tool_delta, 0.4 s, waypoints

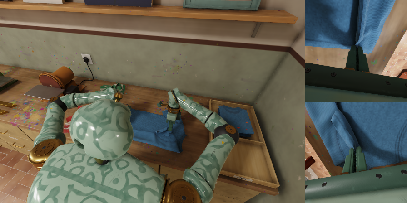R 96 683 501, -8 97 -25, 28 26 92, 4. L -233 702 544, -6 98 -20, -29 -21 -93, 2. Base. Camera 738, -1 68 73, 100 1 0

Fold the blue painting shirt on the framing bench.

R500488492499500500501 L500500500500500500498 B500500500
